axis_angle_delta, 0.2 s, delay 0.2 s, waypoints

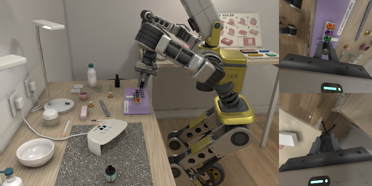R 385 -376 919, 0 0 -100, 50 87 0, 35. L 356 34 832, 25 6 -97, 94 22 26, 18. Base. Camera 199 1172 1314, 13 -90 -42, -99 -15 0

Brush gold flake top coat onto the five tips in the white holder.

right position: 0.0 0.1 0.0; rotation: 0.95 -0.22 0.23 0.3
left position: 0.9 0.2 0.3; rotation: 0.81 0.57 0.12 0.6; gripper: 0.0
base: 0.0 0.0 0.0
